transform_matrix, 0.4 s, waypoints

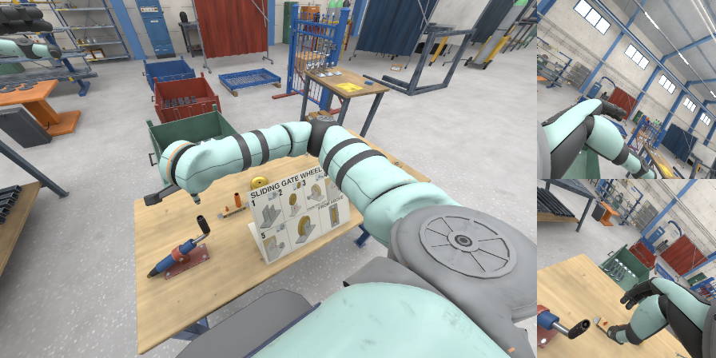R 428 -13 339, 4 6 -100, 100 -5 4, 38, tips 13 14 105, 20 64 106, 5 64 105. L 441 71 679, 20 -98 -5, -96 -19 -23, 81, tips 13 10 103, 18 -89 104, 3 -89 105. Base. Head -29 46. Camera 66 -38 712, 61 -33 -72, -48 -88 0
right matrix: 0.043 0.998 0.040 0.428 0.997 -0.045 0.059 -0.013 0.061 0.037 -0.997 0.339; gripper: 0.038; thumb: 0.013 0.014 0.105; index: 0.020 0.064 0.106; middle: 0.005 0.064 0.105
left matrix: -0.214 -0.955 0.204 0.441 -0.093 -0.188 -0.978 0.071 0.973 -0.228 -0.048 0.679; gripper: 0.081; thumb: 0.013 0.010 0.103; index: 0.018 -0.089 0.104; middle: 0.003 -0.089 0.105
base: 0.000 0.000 0.000
head: -0.499 0.799

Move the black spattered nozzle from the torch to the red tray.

right matrix: 0.000 1.000 0.002 0.436 1.000 0.000 -0.002 0.007 -0.002 0.002 -1.000 0.265; index: 0.020 0.065 0.106
left matrix: -0.214 -0.955 0.204 0.440 -0.094 -0.188 -0.978 0.071 0.972 -0.228 -0.050 0.679
head: -0.499 0.797
